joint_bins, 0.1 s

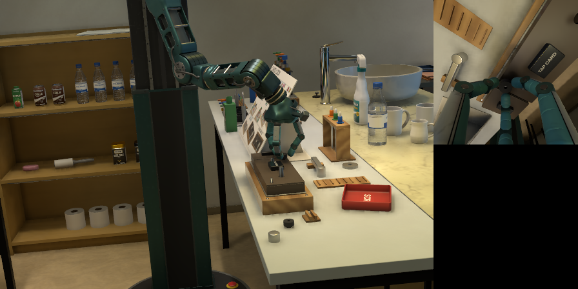R joints -40 18 79 31 -73 126, 382 327 913, 0 -2 -100, 3 -100 1, 28, tips 0 -22 152, 18 11 152, -20 12 152. Torso joints 827. Base. Camera 1933 43 1373, -96 6 -26, 8 99 -7

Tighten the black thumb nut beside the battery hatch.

129 137 113 135 106 91 51 128 128 128 129 129 128 128 128 128 128 128 128 128
